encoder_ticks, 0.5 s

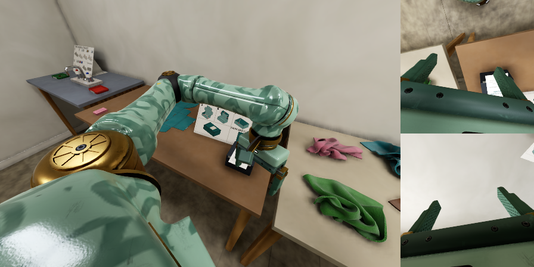R joints 104 59 -92 113 6 -20 68, 625 -152 394, 79 61 2, -53 70 -48, 110. L joints 100 54 -85 128 129 -108 110, 396 189 193, 0 -10 -100, -2 100 -10, 110. Torso joints 276. Base. Head 58 39. Camera 137 72 542, 41 66 -63, 85 -53 0
3229,2722,1006,3339,2115,1825,2816,110,3191,2664,1082,3506,3521,822,3295,110,276,0,0,2048,2705,2494

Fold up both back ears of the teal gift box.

3215,2700,1025,3396,2596,1479,2985,110,3186,2664,1081,3506,3516,824,3293,110,278,0,0,2048,2705,2494
